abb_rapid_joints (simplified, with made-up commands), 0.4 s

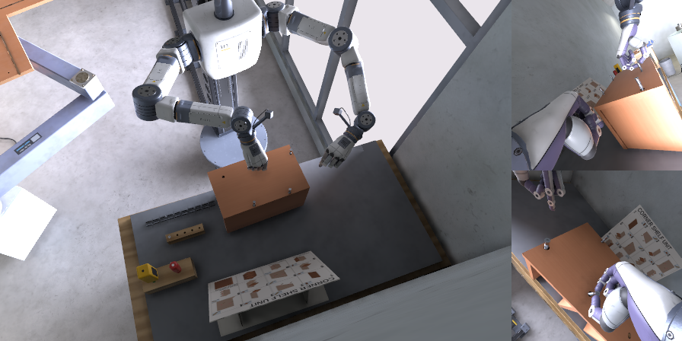R joints 113 37 -106 94 85 -70 53, 605 -144 238, -16 -4 -99, 98 10 -16, 0, tips 17 35 107, 19 56 108, 7 43 71, -10 41 63, -21 39 57. L joints 105 24 -133 53 25 51 86, 719 80 221, 12 -55 -83, -33 77 -55, 0, tips 21 -44 80, 18 -48 125, 6 -44 74, -10 -40 66, -22 -38 59. Torso joints 711. Base. Camera 1126 -419 1412, -38 20 -90, 46 89 0
T_ROB_R: MoveAbsJ [112.8,36.6,-105.6,94.3,85.3,-70.5,53.0], v10, fine, tool0;
T_ROB_R: g_MoveTo 0.2;
T_ROB_R: Set_thumb [17.1,34.6,106.5];
T_ROB_R: Set_index [18.6,56.3,107.6];
T_ROB_R: Set_middle [6.8,43.3,70.8];
T_ROB_R: Set_ring [-9.6,41.1,62.8];
T_ROB_R: Set_little [-21.4,39.2,56.8];
T_ROB_L: MoveAbsJ [104.7,24.0,-133.1,53.1,25.0,50.9,85.9], v10, fine, tool0;
T_ROB_L: g_MoveTo 0.0;
T_ROB_L: Set_thumb [21.4,-44.4,80.3];
T_ROB_L: Set_index [17.6,-47.8,124.6];
T_ROB_L: Set_middle [5.9,-43.5,74.1];
T_ROB_L: Set_ring [-9.7,-40.2,65.8];
T_ROB_L: Set_little [-22.5,-38.3,59.4];
Set_torso [711.0];
Set_base [0.0,0.0,0.0];

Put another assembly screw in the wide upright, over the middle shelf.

T_ROB_R: g_MoveTo 3.9;
T_ROB_R: Set_thumb [17.1,30.6,107.6];
T_ROB_R: Set_index [18.5,59.5,107.9];
T_ROB_R: Set_middle [6.7,43.3,70.7];
T_ROB_R: Set_ring [-9.7,41.0,63.6];
T_ROB_R: Set_little [-21.0,39.2,57.3];
T_ROB_L: MoveAbsJ [104.7,23.9,-133.1,53.0,25.0,51.0,85.9], v10, fine, tool0;
T_ROB_L: Set_thumb [21.3,-44.5,80.4];
T_ROB_L: Set_index [17.3,-48.0,124.3];
T_ROB_L: Set_middle [5.9,-43.5,74.2];
T_ROB_L: Set_ring [-9.7,-40.7,66.6];
T_ROB_L: Set_little [-22.1,-38.8,59.8];
